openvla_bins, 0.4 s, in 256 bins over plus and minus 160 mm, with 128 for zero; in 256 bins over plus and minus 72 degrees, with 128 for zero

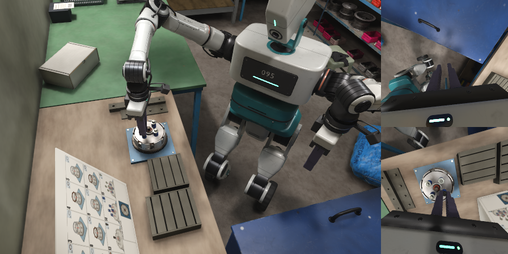R -170 12 985, -4 67 74, -11 74 -67, 10. L 352 104 800, -4 66 75, -67 53 -52, 20. Base. Camera 855, 5 -67 -74

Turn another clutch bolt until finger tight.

128 128 127 128 128 128 49 128 128 128 128 128 128 40 128 128 128
